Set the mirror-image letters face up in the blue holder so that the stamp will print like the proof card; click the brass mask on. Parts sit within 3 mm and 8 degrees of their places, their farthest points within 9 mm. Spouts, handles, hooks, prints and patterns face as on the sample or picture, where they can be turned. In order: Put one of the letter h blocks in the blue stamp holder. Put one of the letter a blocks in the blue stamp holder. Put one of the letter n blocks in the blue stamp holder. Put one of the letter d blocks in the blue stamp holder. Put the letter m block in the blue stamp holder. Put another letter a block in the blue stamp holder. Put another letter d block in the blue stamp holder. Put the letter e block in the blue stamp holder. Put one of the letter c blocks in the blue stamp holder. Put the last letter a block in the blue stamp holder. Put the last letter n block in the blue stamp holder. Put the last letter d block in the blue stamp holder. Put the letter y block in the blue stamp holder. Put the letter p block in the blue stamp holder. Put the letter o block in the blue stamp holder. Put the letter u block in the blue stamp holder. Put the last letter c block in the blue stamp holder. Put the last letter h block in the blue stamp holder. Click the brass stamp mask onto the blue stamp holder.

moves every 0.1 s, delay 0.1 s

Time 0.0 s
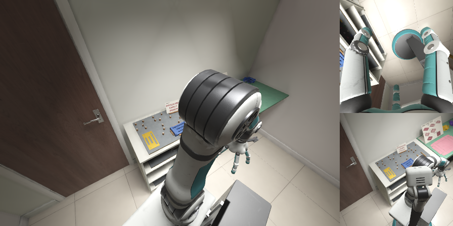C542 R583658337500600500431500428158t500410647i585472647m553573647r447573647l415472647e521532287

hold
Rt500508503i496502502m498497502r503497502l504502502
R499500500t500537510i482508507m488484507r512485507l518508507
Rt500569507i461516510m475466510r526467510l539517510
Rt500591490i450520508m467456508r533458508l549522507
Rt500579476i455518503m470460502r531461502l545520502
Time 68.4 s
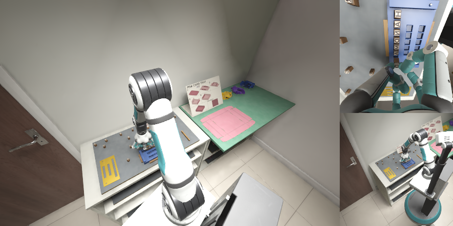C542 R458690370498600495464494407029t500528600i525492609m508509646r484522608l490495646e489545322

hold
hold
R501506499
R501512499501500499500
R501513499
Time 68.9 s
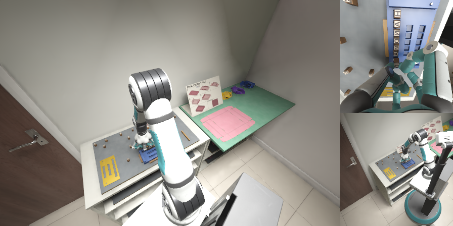C542 R458693370499600495464495407029t500528600i525492609m508509646r484522608l490495646e488546323

R500510500
R501508500
R501506500
R501506499
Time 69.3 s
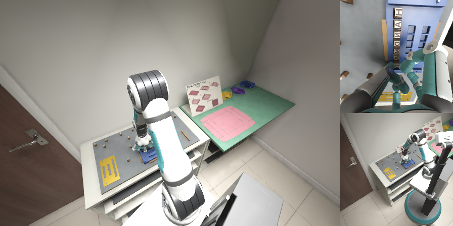C542 R458696370499600495464495407029t500528600i525492609m508509646r484522608l490495646e487548325

R501506499
hold
R501501499
hold
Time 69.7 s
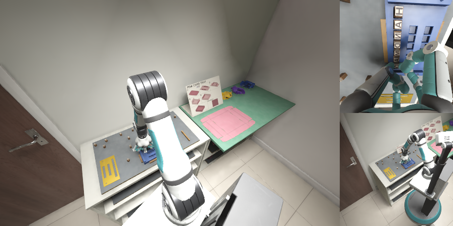C542 R458698370499600495464496407029t500528600i525492609m508509646r484522608l490495645e486549327

hold
hold
R501499500m504505500l494498500
hold
hold
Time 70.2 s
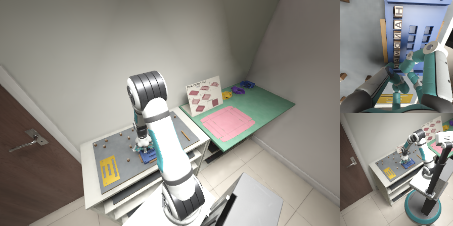C542 R458698370499600495464495407031t500528600i525492609m510511646r484522608l487494645e486549327

Rm503505500l494498500
Rm501502501l496500501
Rm499501501l498501501
hold
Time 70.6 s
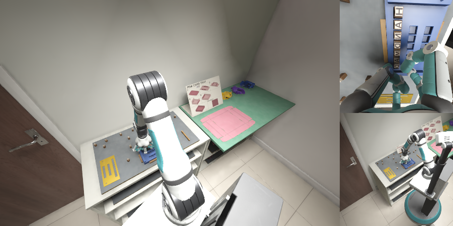C542 R458698370499600495464495407034t500528600i525492609m512515646r484522608l482493646e486549327

hold
hold
R500488500500502500500
R496477501500507500500
R481475505500521499500
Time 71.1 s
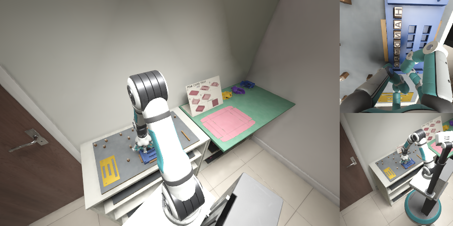C542 R457694370499600496459496409033t500528600i525492609m511515647r484522608l482494646e487547324

R466481509500534499500
R455489512500541498500
R452495513500543498500
R451498513500544499500
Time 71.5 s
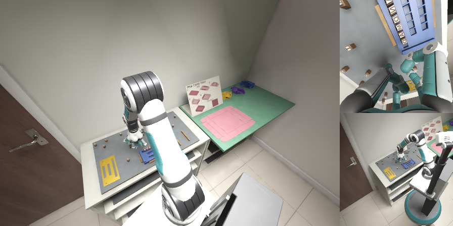C542 R440689375500600496417498444033t500528600i525492609m511515647r484522608l482494646e481549324

R451499513501544499500
R450499513501545499500
R449499514501545500500
R449499514501546500500
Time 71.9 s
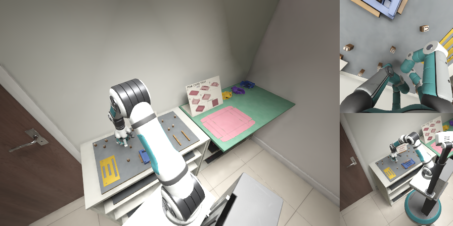C542 R418689381500600497400500506033t500528600i525492609m511515647r484522608l482494646e470558327

R449499514501547500500
R448499514501547500500
R447499515501547500500
R448503514501547500500
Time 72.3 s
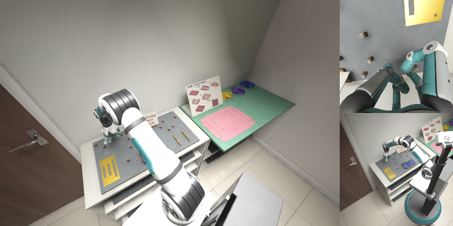C542 R395689387500600499427501568033t500528600i525492609m511515647r484522608l482494646e459571330

R450508514501547500500
R461515511501541501500
R476523507501533501500
R490524503501521501500
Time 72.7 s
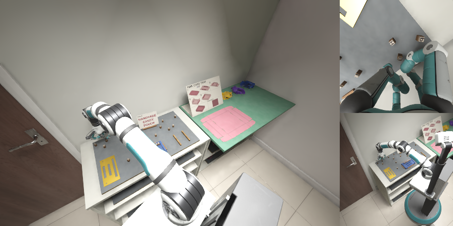C542 R379694391501600499473501596033t500528600i525492609m511515647r484522608l482494646e451585332

R498519501501509501500
R501510500
R502504500500500501500
hold
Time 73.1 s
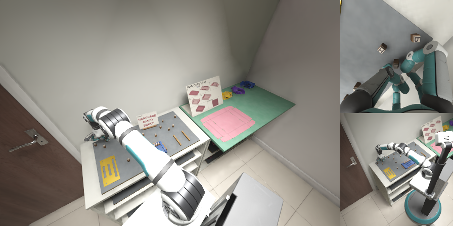C542 R377701392500600500486500599033t500528600i525492609m511515647r484522608l482494646e448593334

hold
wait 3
R502498500
hold
hold
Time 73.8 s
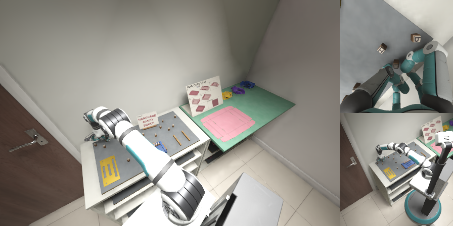C542 R378701392500600500486500599033t500528600i525492609m511515647r484522608l482494646e448592334

Rm499498500l502501500
Rm495493498l507502499
hold
Rm494493497l508502498
Rm494492496l509503497
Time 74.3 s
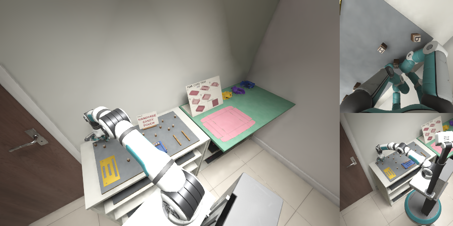C542 R378701392500600500486500599029t500528600i525492609m508510646r484522608l487495646e448592334

Rm494492495l509504496
Rm494493496
Rm493495496
hold
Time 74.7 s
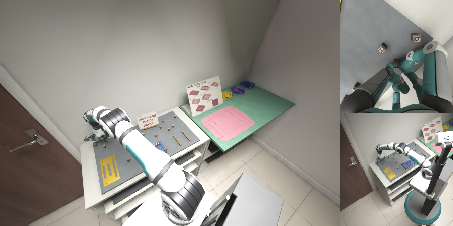C542 R378701392500600500486500599028t500528600i525492609m508508646r484522608l489495646e448592334

hold
R502488500500501500500
R504476499500503500500
R516466495500507500500
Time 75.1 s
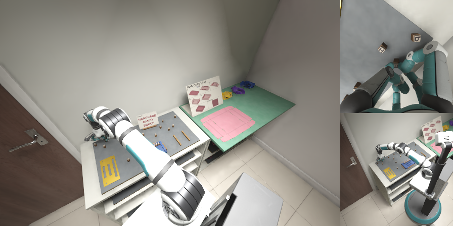C542 R378698392500600500487500599028t500528600i525492609m507508646r484522608l489495646e450589333

R532465490499510500500
R548475486499511500500
R557489482499511499500
R562497480499512499500
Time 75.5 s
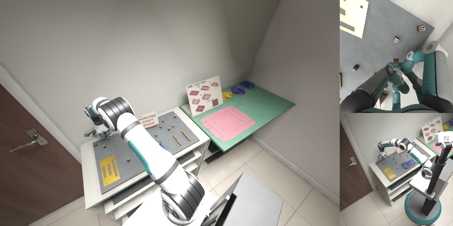C542 R393687387500600499501501600028t500528600i525492609m507508646r484522608l489495646e460569329

R563499479499513499500
R565499479499513499500
R565499479499512499500
R564499479499512499500
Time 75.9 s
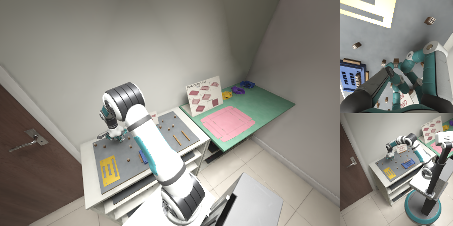C542 R416686380500600499518501598028t500528600i525492609m507508646r484522608l489495646e470557325

R563500479499512498500
R560501481499512498500
R555502483500511499500
R539505487500508499500
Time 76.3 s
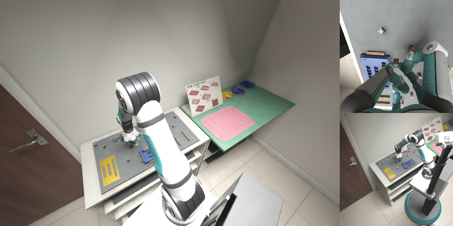C542 R445687370501600497537502593028t500528600i525492609m507508646r484522608l489495646e485545319

R523509492500505499500
R510507497
hold
hold
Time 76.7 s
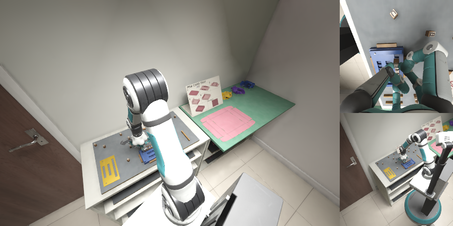C542 R454690367502600498543501590028t500528600i525492609m507508646r484522608l489495646e487545319

hold
hold
hold
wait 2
R500506499500500497500
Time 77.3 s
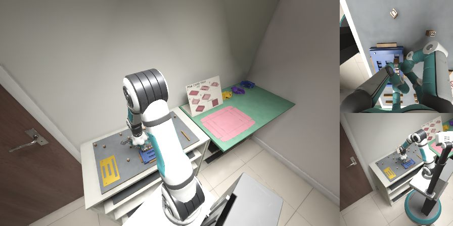C542 R454690367502600498543501590028t500528600i525492609m507508646r484522608l489495646e487545319

R499512499501500494500
R499514499
R500512499501500498500
R502509500
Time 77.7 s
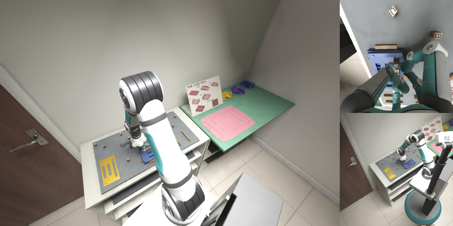C542 R453695367508600499543498590028t500528600i525492609m507508646r484522608l489495646e482548322

R502507500
R501506500
R501506500
hold
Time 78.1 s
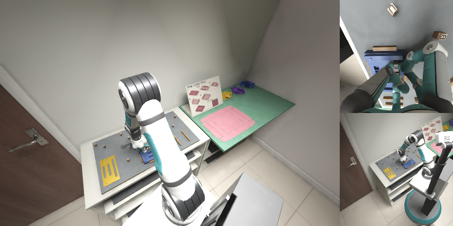C542 R453698367508600499543498590028t500528600i525492609m507508646r484522608l489495646e481549324

hold
hold
R501500499
hold
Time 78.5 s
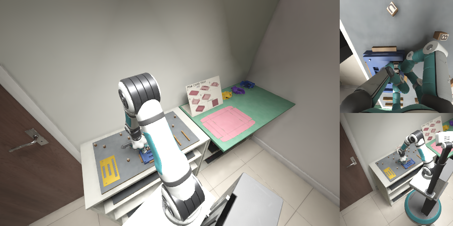C542 R453698367508600499543498590028t500528600i525492609m507508646r484522608l489495646e481550324

hold
Rm504505500l494498500
hold
hold
Rm503505500l494498500
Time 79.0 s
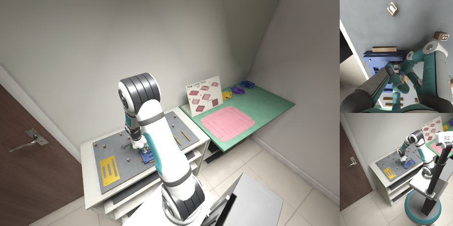C542 R454699367508600499543498590031t500528600i525492609m510511646r484522608l485494646e481550324

Rm502504500l498500500
Rm500502501
hold
Rl501501500
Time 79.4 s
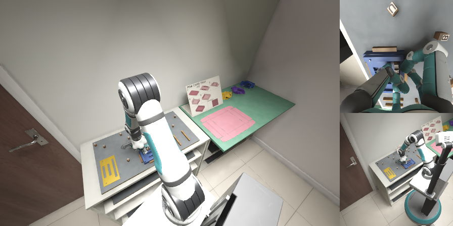C542 R454699367508600499543498590033t500528600i525492609m511515647r484522608l482494646e481550324

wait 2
R501489500500498500500
R502479502500493500500
R506477510499479501500
R510481518497465501500
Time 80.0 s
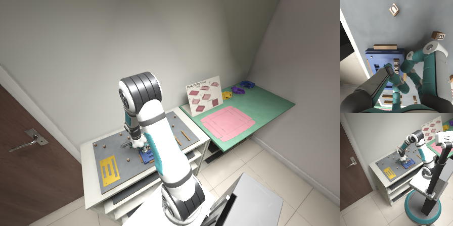C542 R454693368508600499535498594033t500528600i525492609m511515647r484522608l483494646e484547321

R512487525497458501500
R514493528497456501500
R515497529497455501500
R515498529497455501500
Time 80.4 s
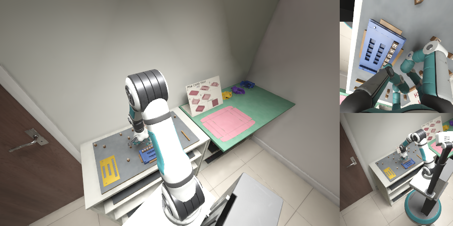C542 R458689377507600499483502599033t500528600i525492609m511515647r484522608l483494646e487547323

R515499530498454501500
R516499530498454501500
R516499530498454501500
R515499530498454501500
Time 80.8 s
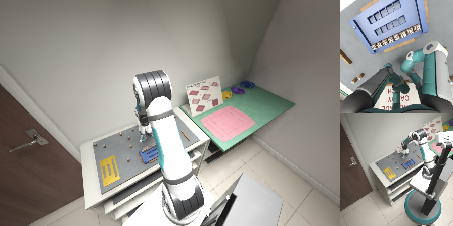C542 R465688392505600499420505560033t500528600i525492609m511515647r484522608l483494646e491551331

R515500530499454501500
R515500529499454501500
R515499529499454501500
R515499530499454501500
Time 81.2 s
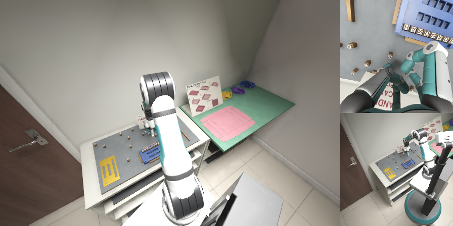C542 R471689405503600499400503496033t500528600i525492609m511515647r484522608l483494646e493555337

R515499530499454501500
R515500530499453501500
R515501530500452501500
R515506529500452502500
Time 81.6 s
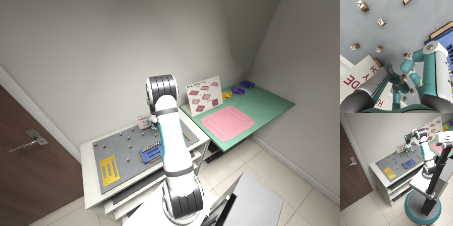C542 R477689418502600499425501434033t500528600i525492609m511515647r484522608l483494646e496561344

R514512527500452501500
R510518520500457501500
R506521511501466501500
R503519503501478501500
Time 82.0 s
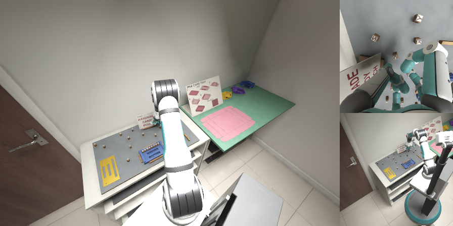C542 R482695428500600499481499402033t500528600i525492609m511515647r484522608l483494646e498569351

R500515500
R500509498
R500503498
hold
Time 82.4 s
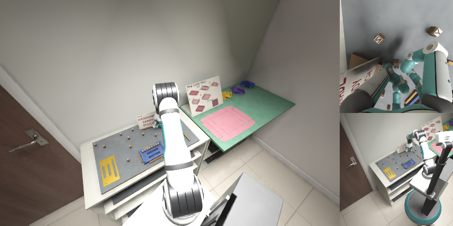C542 R482701429500600499494499400033t500528600i525492609m511515647r484522608l483494646e498572353

hold
hold
hold
hold
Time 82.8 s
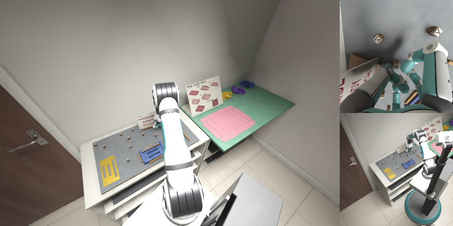C542 R482701429500600500494500400033t500528600i525492609m511515647r484522608l483494646e498572353

R499499499
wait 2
Rm498498500l502501501
Rm495494498l507502499
Rm495493498l507503498
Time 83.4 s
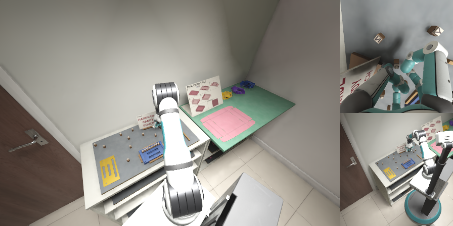C542 R482701429500600500494500400032t500528600i525492609m510513646r484522608l484495647e498572353

Rm495493497l509503497
Rm495493497l509503496
Rm494493496
Rl509505495
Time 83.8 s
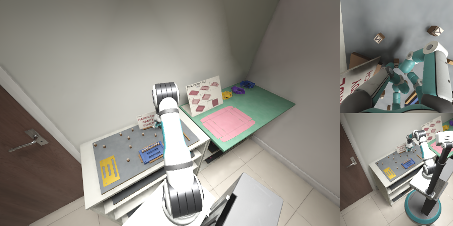C542 R482701429500600500494500400029t500528600i525492609m508509646r484522608l489495646e498572353

hold
hold
hold
R500490499m493494495
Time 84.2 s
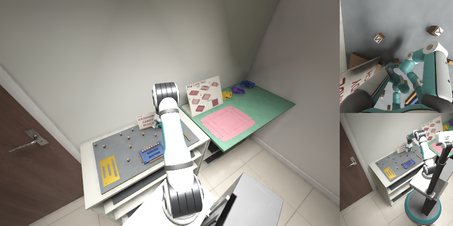C542 R482701429500600500494500400029t500528600i525492609m508509646r484522608l490495646e498572353

R500479497500501500500
R500469488500504500500
R499466476500507500500
R498474460500508500500
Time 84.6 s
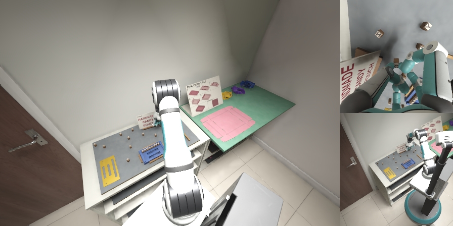C542 R482692425500600500490500401028t500528600i525492609m508509646r484522608l490495646e498566349

R497486447500508499500
R497494440499509499500
R497498440499509500500
R497499440499509500500
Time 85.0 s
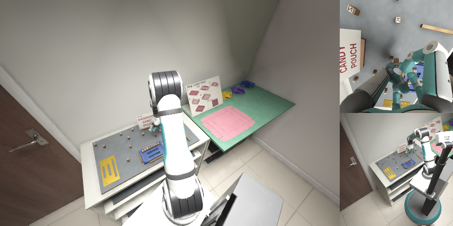C542 R480686404501600500477500403029t500528600i525492609m508509646r484522608l490495646e499552336

R498500441500509500500
R498501446500508500500
R498503454499507500500
R499506469499505500500
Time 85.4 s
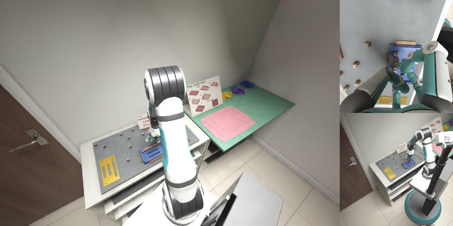C542 R479687378501600500464500407028t500528600i525492609m508509646r484522608l490495646e499542321

R500508483499503500500
R500506493
hold
R501500500
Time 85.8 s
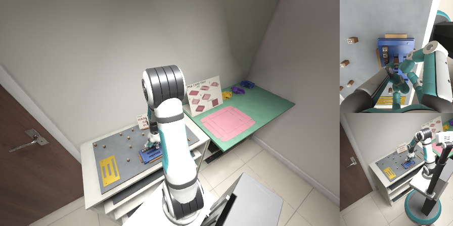C542 R479690373501600499461500408029t500528600i525492609m508509646r484522608l490495646e498542321

hold
hold
hold
hold
hold
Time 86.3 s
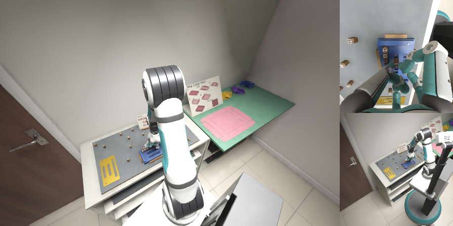C542 R479690373501600499461499408028t500528600i525492609m508509646r484522608l490495646e498542321

hold
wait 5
R502506500500501501500
R502512500500501502500
R502513500499501502500
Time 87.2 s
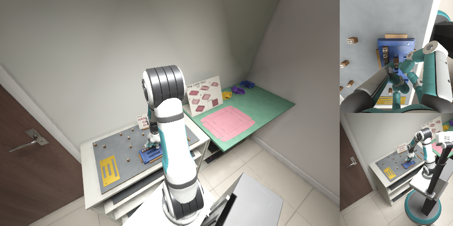C542 R479692374500600499461499408028t500528600i525492609m508509646r484522608l490495646e498544323

R501511500
R500509499
R500507499
R501506499
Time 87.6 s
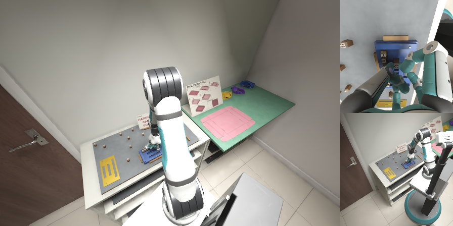C542 R479697373499600498460498408029t500528600i525492609m508509646r484522608l490495646e497546327

R501506499
hold
hold
hold
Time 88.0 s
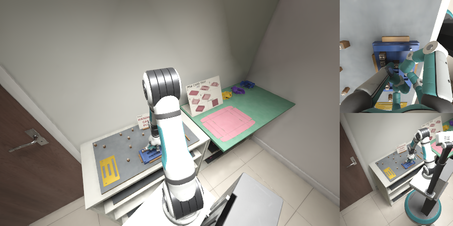C542 R479698373499600498460498408028t500528600i525492609m508509646r484522608l490495646e496547328

hold
hold
Rm504505500l494498500
hold
hold
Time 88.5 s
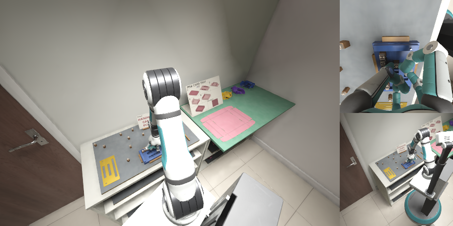C542 R479698373499600498460498408029t500528600i525492609m508509646r484522608l489495646e496547328

Rm504505500l494498500
Rm501502500l493498500
Rl492498501
Rm499499500l491498503
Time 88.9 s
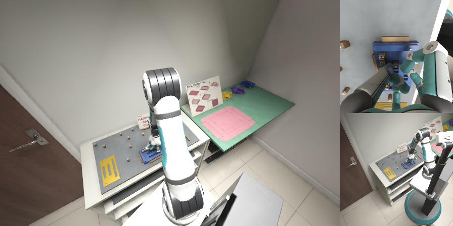C542 R479698373499600498460498408033t500528600i525492609m512515645r484522608l485494644e496547328

Rl495499504
Rl499500502
Rl503500501
Rl505500500
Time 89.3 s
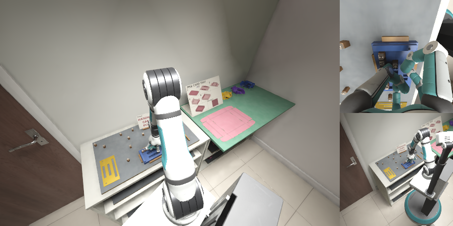C542 R479698373499600498460498408033t500528600i525492609m511514645r484522608l483494645e496547328

Rl505500500
Rl503499501
Rl499499501
Rl495499502
